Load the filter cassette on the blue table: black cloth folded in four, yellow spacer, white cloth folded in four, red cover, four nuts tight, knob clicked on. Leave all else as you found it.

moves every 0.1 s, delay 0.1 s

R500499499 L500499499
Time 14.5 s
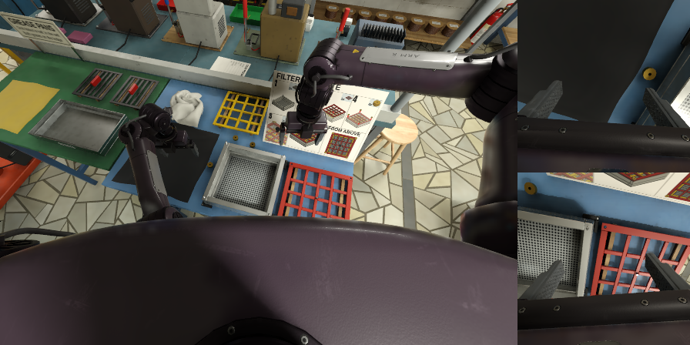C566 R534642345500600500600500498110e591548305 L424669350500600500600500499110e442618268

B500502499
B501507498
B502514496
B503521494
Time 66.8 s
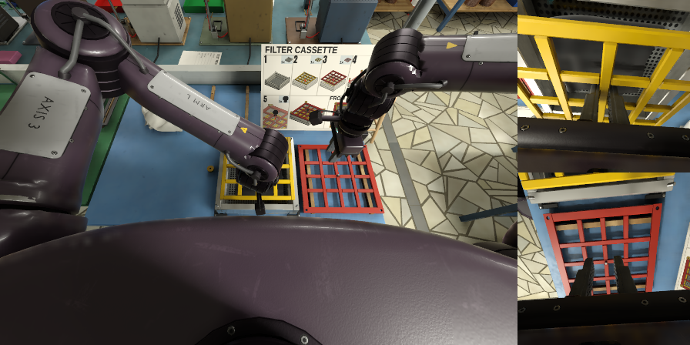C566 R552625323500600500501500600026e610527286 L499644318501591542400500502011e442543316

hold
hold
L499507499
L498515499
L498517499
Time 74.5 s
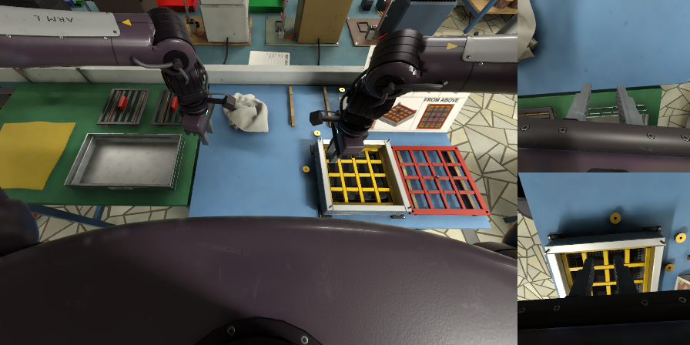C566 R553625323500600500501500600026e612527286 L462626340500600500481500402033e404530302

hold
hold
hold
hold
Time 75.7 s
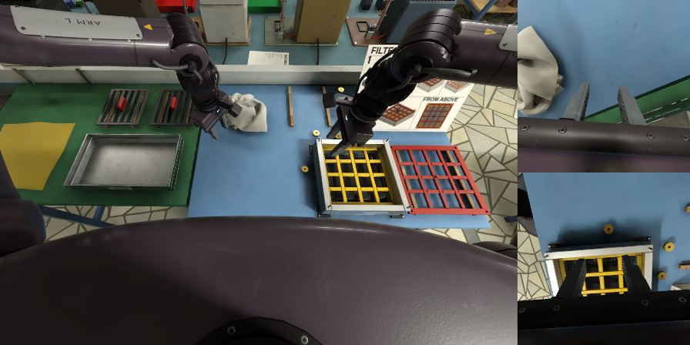C566 R551618328481598500501500600055e616529279 L471630349506600507437509423038e408531306

R497478515501500517538 L529512527510542498500
R496477514501500517500 L529512527511542499500
R496477514500500517500 L528513527513542500500
R496478515500500517500 L528512528514541500500
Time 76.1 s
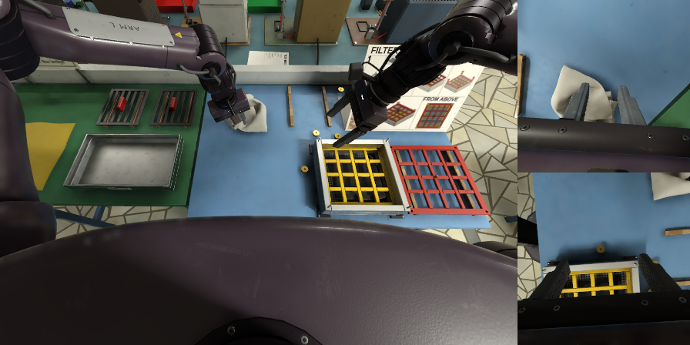C566 R550609335456590501501500600100e620532272 L484636361515598514404518477038e419531311

R496478515500500517500 L528512528514541501500
R497477514500501516500 L528512527515540503500e525515508
R497477514500501516500 L528512526516538504500e522521507
R497478513500500515500 L526511524515535503500e522522506
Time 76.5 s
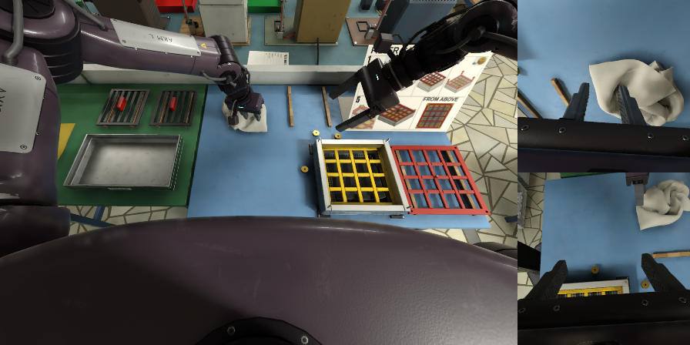C566 R549599342435576501502500600100e622535269 L496642374523594523409513540038e430536314

R497483510500500512500 L519508519512528503500e518519504
R498488506501500508500 L512505512509519502500e512513502
R498493502501500504500e499499502 L506502505505510501500e508507501
hold
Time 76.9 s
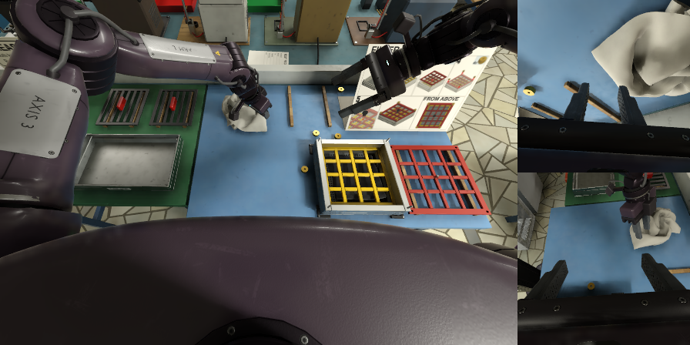C566 R549592346424565501502500600100e622536269 L504645381529592528430500571038e436542315

L499498499
hold
L499502499
L499513499e503517501
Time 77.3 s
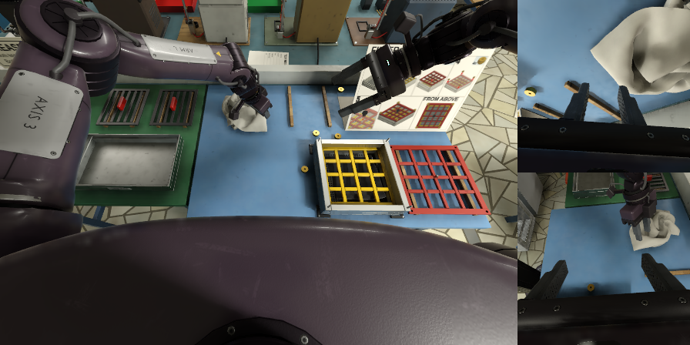C566 R549592347424564502502500600100e623536269 L504646382529591528431500572038e437543316

L498526499e505528502
L497536498
L498537499
L498531498
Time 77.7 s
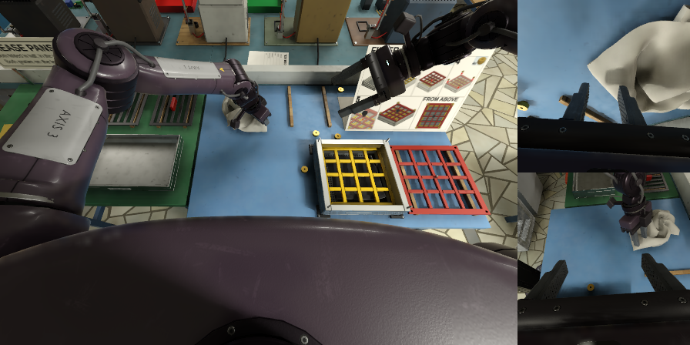C566 R549593347424564502502500600100e623536269 L504658382529592528431500572038e438552316

L498522498501500500490
L498512498
L498505499500500500490
L498503499
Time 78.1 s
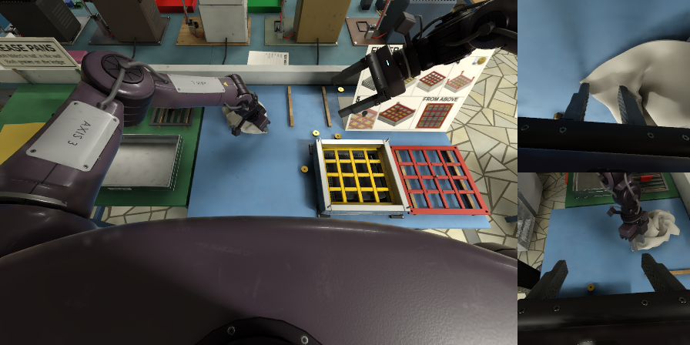C566 R549593347424564502502499600100e622536269 L504666382529591529431500572038e441559316

R499500500 L498502498500500500490
L498502498500500500490
L498503498499500500490
L498502498499500501491
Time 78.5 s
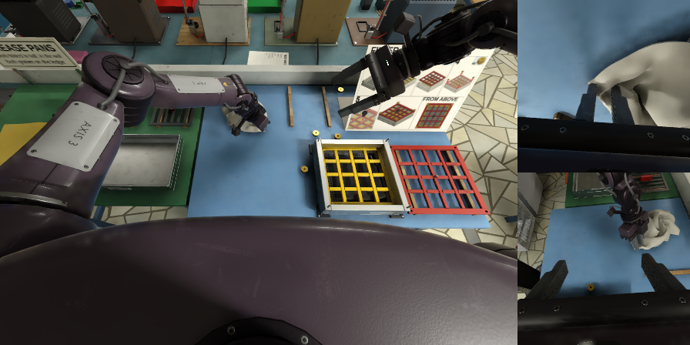C566 R549593347424564502502500600100e622536269 L504666382530591528431500572016e441559316

L498502498500500501492
L498502498500499500495
L497503498
hold
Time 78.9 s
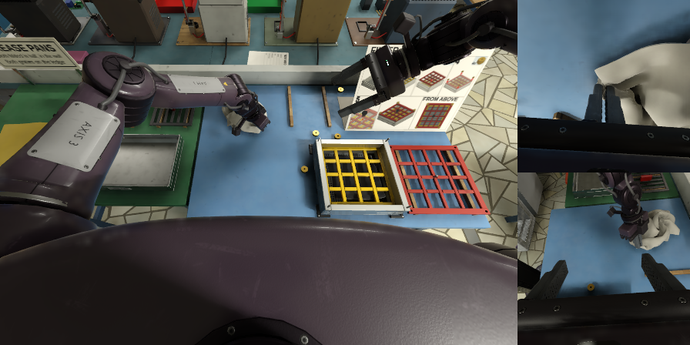C566 R549593347424564502502500600100e622536269 L504666382530591529430500572004e441559316

L498502498
hold
L498503498
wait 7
L497491496
L497477494
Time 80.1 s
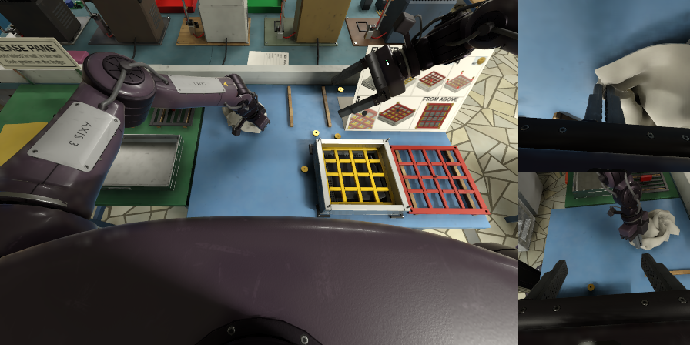C566 R549593347424564502502500600100e622536269 L504666382530591529430500572004e441559316

L499458493
L499446490
L498438489
L497435487499498500500
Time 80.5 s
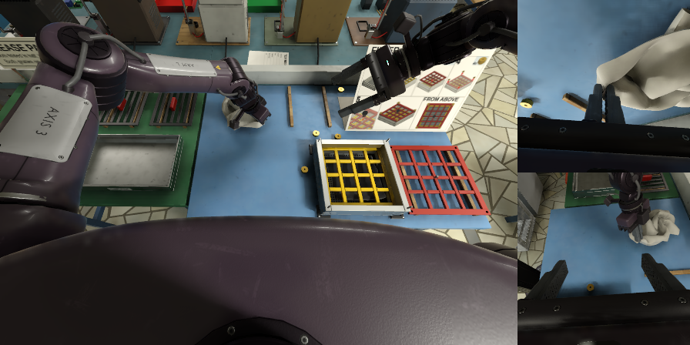C566 R549593347424564501502500600100e622536268 L504651379529591529430500572004e434548315

L495435485498495501500
L492437483497493501500
L489437481496490501500
L486438479495486501500
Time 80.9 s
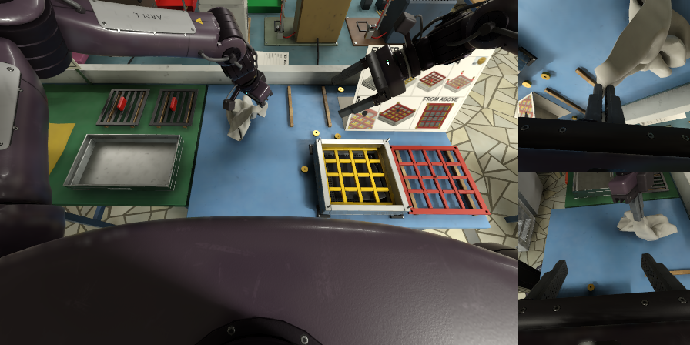C566 R549593347424564502502500600100e622536269 L502623374527592529426501567004e426531312

L484439477495484502500
L483440476495483502500
L482440475495482502500
L482440475496481502500e500464480
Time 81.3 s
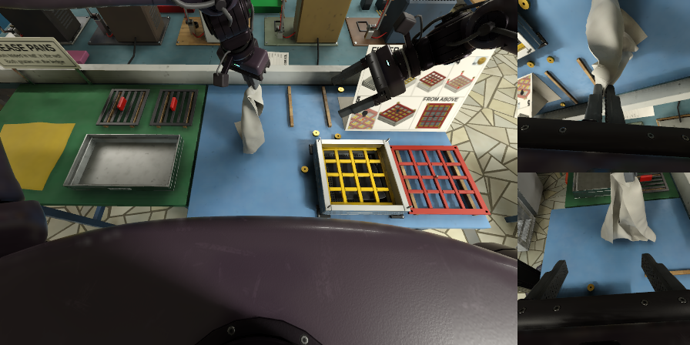C566 R549593347424564501502500600100e623536269 L496597365519594528413503548004e420518306

L482440475496481502500e506453471
L482440475497481502500e511448464
L483443476497482502500e514452461
L484449478498484502500e516461462
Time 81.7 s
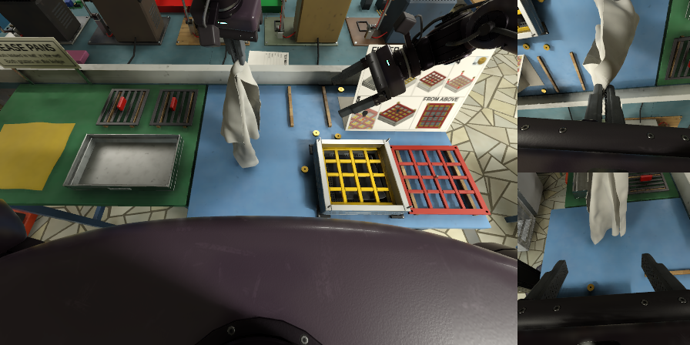C566 R549593347424564501502500600100e623536269 L488571355509596527403502522004e420499293

L487461483498487502500e513475473
L491473489499491501500e509487486
L494486495
hold
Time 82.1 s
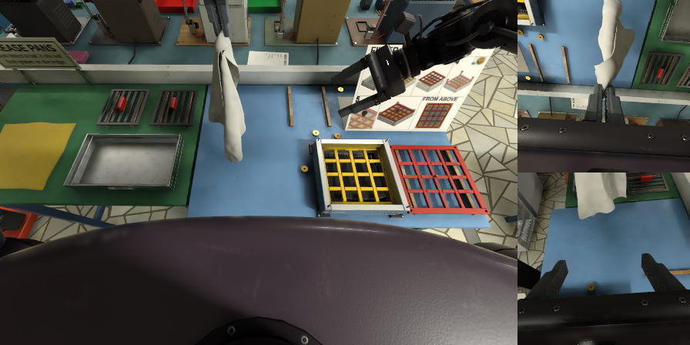C566 R549593347424564502502499600100e622536270 L483554348501596526400501503004e423487282

hold
hold
L500499497500499500500
hold
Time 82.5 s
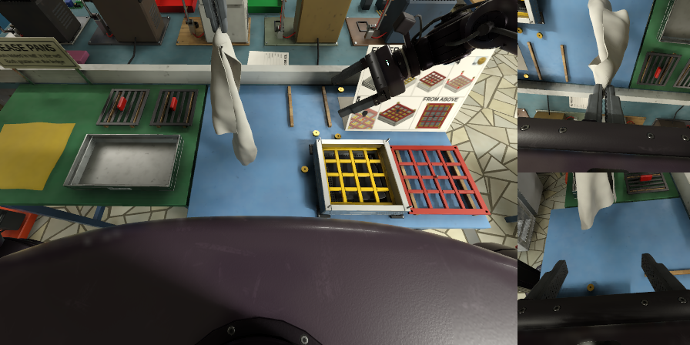C566 R549593347424565501502500600100e623536269 L483553348501597526400500502004e423486280

hold
hold
hold
hold
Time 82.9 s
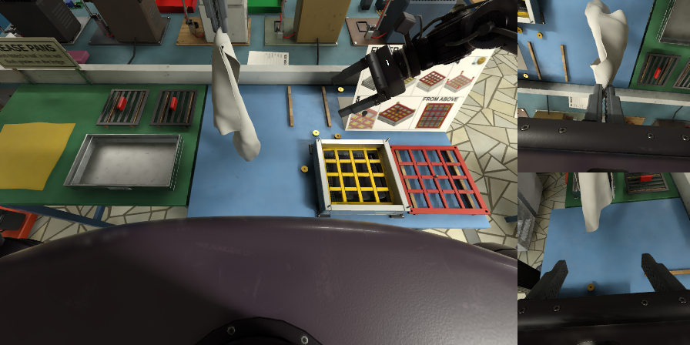C566 R549593347424564502502500600100e622536269 L483553347501597526400500501004e423486281

hold
hold
hold
hold
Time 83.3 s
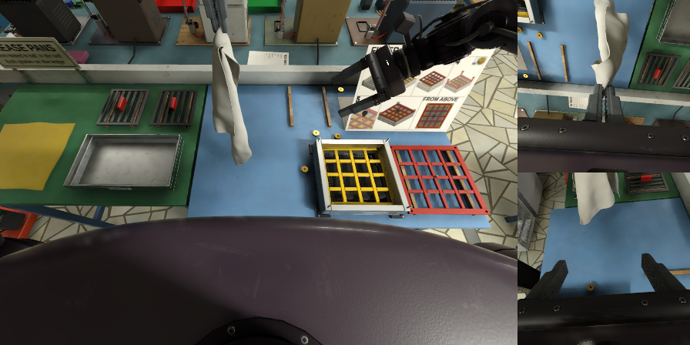C566 R549593347424564502502500600100e622536269 L483553347501597526400500501004e423486280

hold
hold
hold
hold
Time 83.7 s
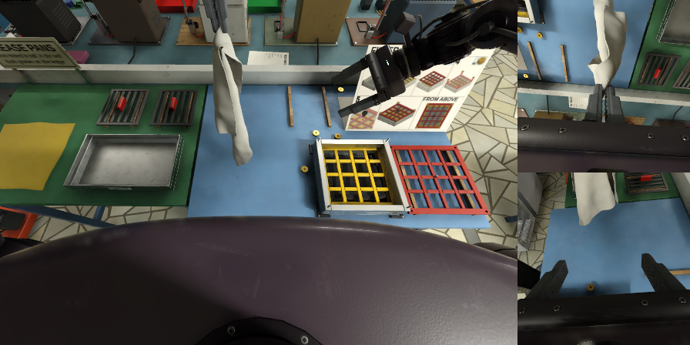C566 R549593347424564502502500600100e622536269 L483553347501597526400500502004e423486280

hold
hold
hold
hold
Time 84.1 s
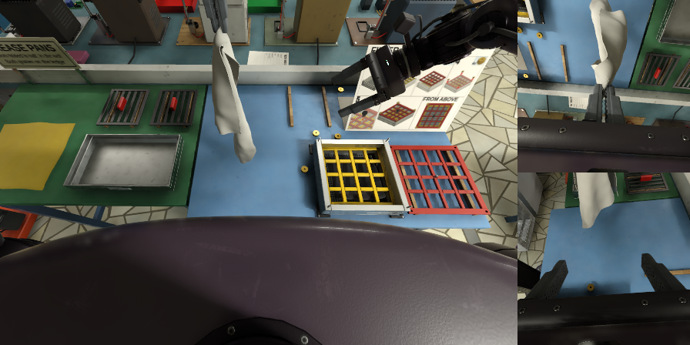C566 R549593347424564502502500600100e622536269 L483553347501597526400500502004e423486280

hold
hold
hold
hold
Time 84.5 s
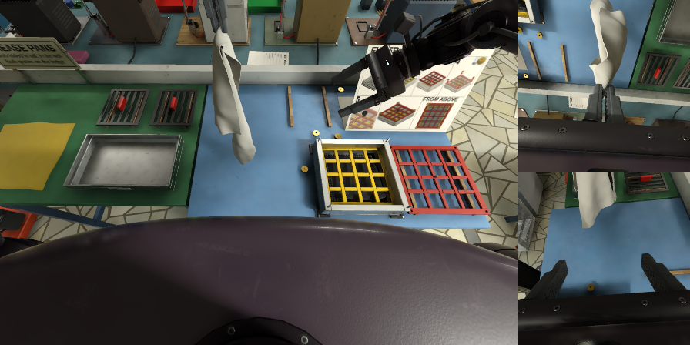C566 R549593347424564502502500600100e622536269 L483553347501597526400500502004e423486280

hold
hold
hold
hold
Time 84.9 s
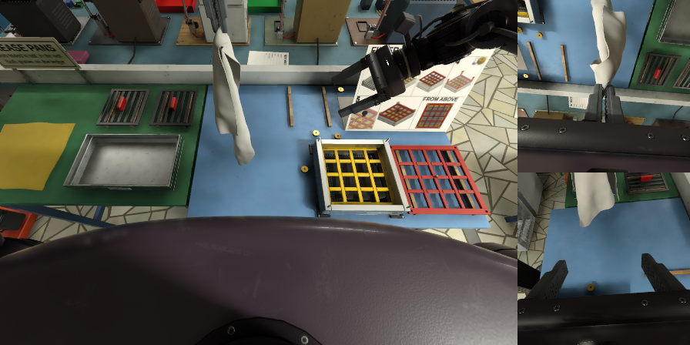C566 R549593347424564502502500600100e622536269 L483553347501597526400500501004e423486280

hold
hold
hold
hold
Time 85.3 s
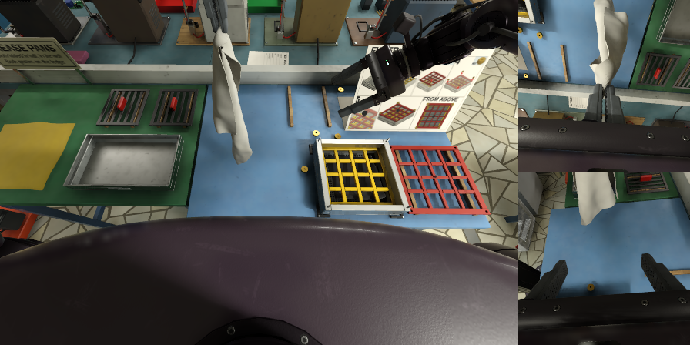C566 R549593347424564502502500600100e622536269 L483553347501597526400500502004e423486280

hold
hold
hold
hold
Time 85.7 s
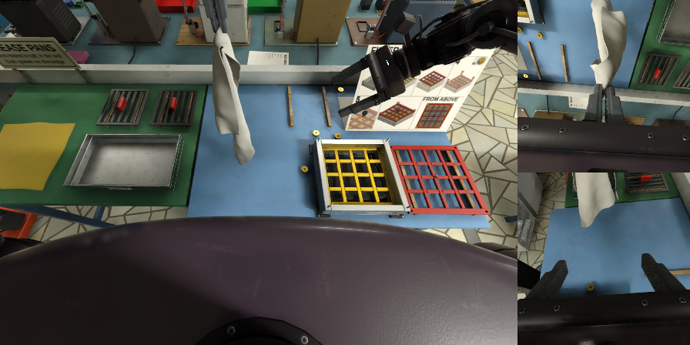C566 R549593347424564502502500600100e622536269 L483553347501597526400500502004e423486280

hold
hold
hold
hold
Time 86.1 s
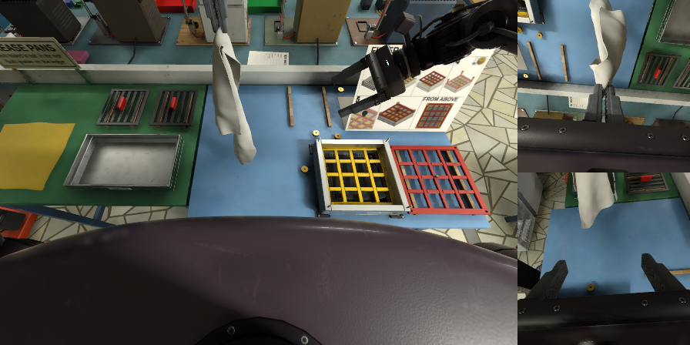C566 R549593347424564502502500600100e622536269 L483553347501597526400500502004e423486280

hold
hold
hold
hold
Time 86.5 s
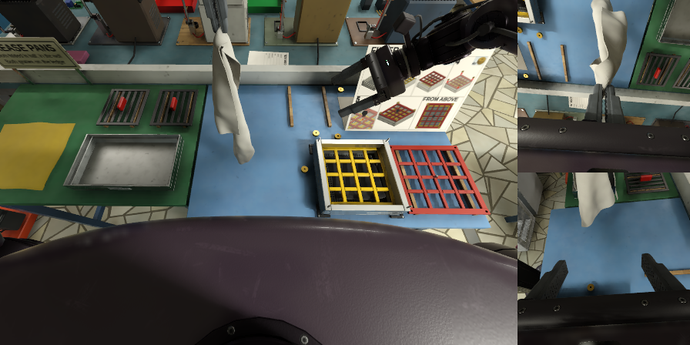C566 R549593347424564502502500600100e622536269 L483553347501597526400500502004e423486280

hold
hold
hold
hold
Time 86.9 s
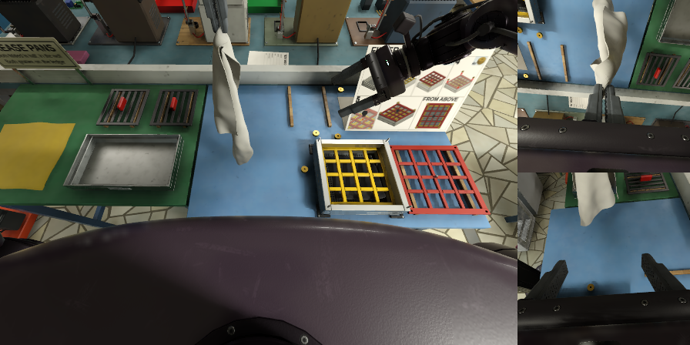C566 R549593347424564502502500600100e622536269 L483553347501597526400500502004e423486280

hold
hold
hold
hold
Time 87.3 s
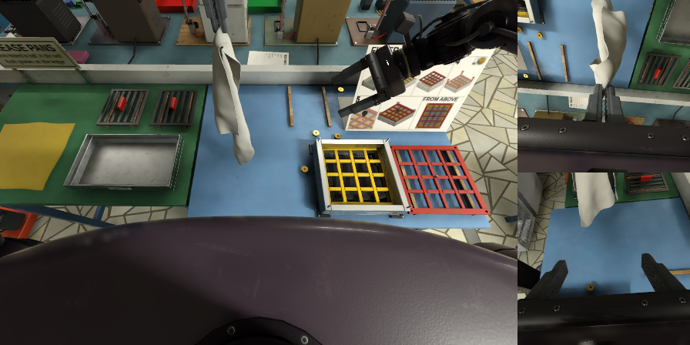C566 R549593347424564502502500600100e622536269 L483553347501597526400500502004e423486280

hold
hold
hold
R488503502500500501460
R475507506500499501460
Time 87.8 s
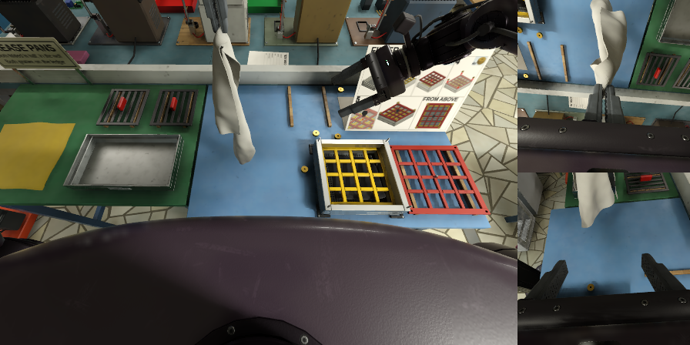C566 R548593347423564502502499600100e622536269 L483553347501597526400500502004e423486280

R462511511500498501460
R454513515500498502500
R448515515500497502460
R447516515500497502460
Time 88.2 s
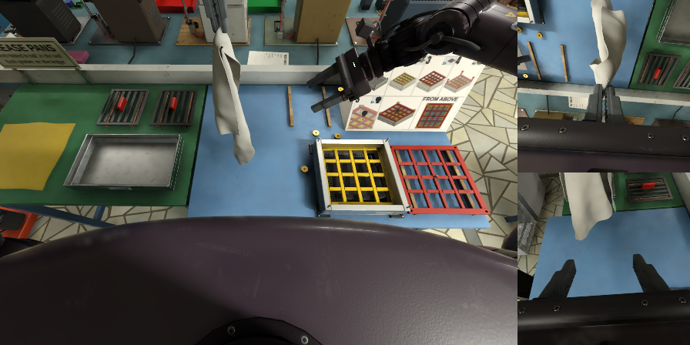C566 R531598353422562498498500600070e617538279 L483553348501597526400500501004e423486280

R447516515500498503469e469509536
R447516516501498503500
R447516515501498502500
R447517514500498502500
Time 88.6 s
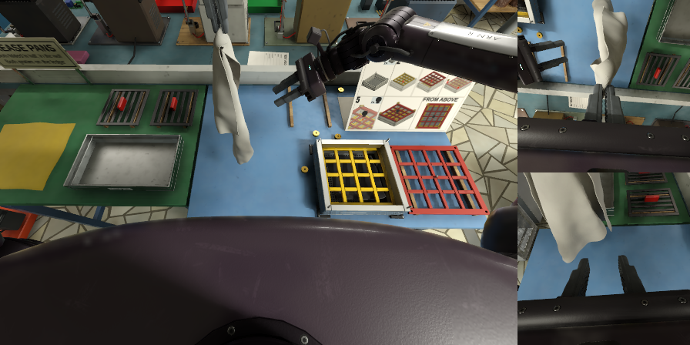C566 R509606360420560495494500600032e605542295 L483553347501597526400500501004e424486280

R449520511500498502500
R453522506
R465518501501500501500
R477513498
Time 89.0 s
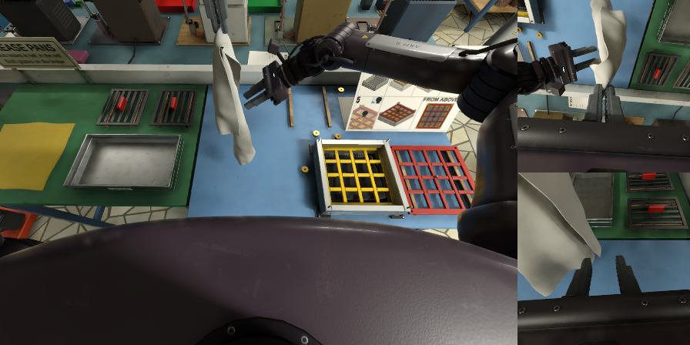C566 R488615365419558492491501600032e589549306 L483553347501597526400500501004e424486280

R490507498
hold
R501499499
R500499499
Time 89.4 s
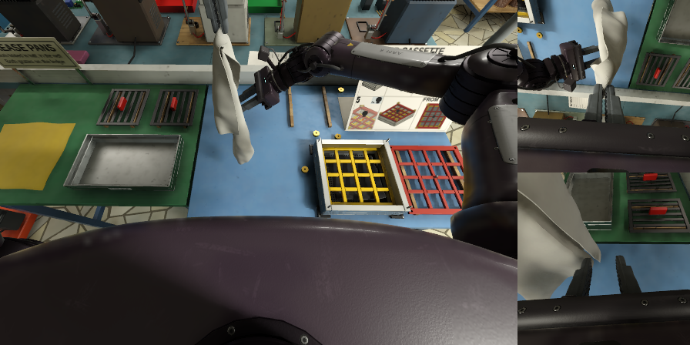C566 R484618365418557493491500600032e585552308 L483553347501597526400500502004e424486280

L499500499
hold
hold
hold
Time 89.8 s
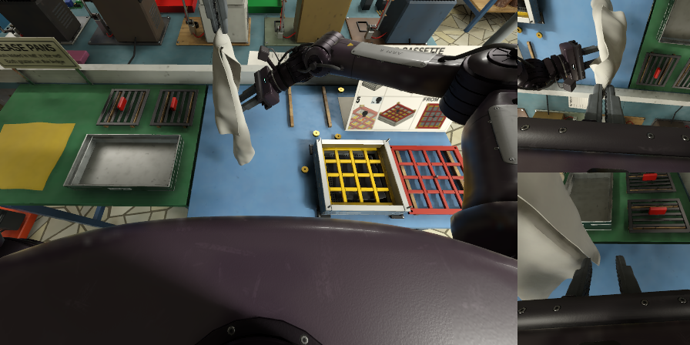C566 R484618365418557493491500600032e585552308 L483553347501597526400500502004e424486280

hold
hold
hold
hold
